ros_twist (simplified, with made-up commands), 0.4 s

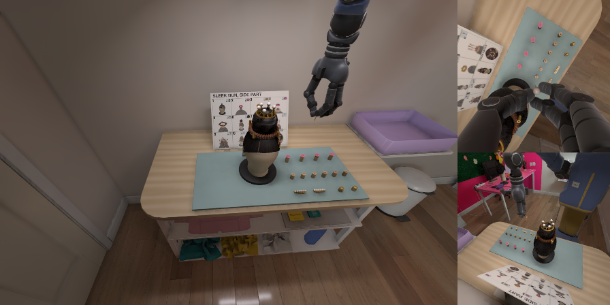R 771 -177 341, 0 0 -100, -76 -65 0, 0, tips 0 -9 175, 15 18 178, -15 3 175. Base. Camera 139 11 657, 73 15 -66, 20 -98 0

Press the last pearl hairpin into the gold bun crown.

twist: {linear: {x: -0.025, y: 0.178, z: 0.143}, angular: {x: 0.00, y: 0.00, z: 0.00}}
gripper: {position: 0.000}
thumb: {thumb_x: 0.000, thumb_y: 0.000, thumb_z: 0.000}
index: {index_x: 0.000, index_y: -0.003, index_z: -0.002}
middle: {middle_x: 0.000, middle_y: 0.000, middle_z: 0.000}
cmd_vel: {linear: {x: 0.000, y: 0.000}, angular: {z: 0.000}}
